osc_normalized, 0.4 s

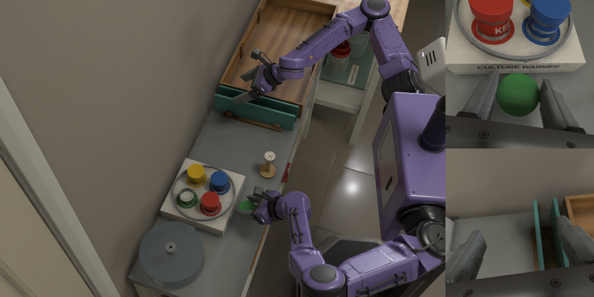R 545 -332 187, 72 -13 -68, -18 -98 0, 94. L 499 34 56, 67 -33 -67, -44 -90 0, 54. Camera 490 764 1395, 6 -57 -82, -100 -10 -1

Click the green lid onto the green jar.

[0.000, 0.000, 0.000, 0.000, 0.000, 0.000, -1.00, 0.345, -0.032, 0.322, 0.036, 0.057, 0.038, 0.06]
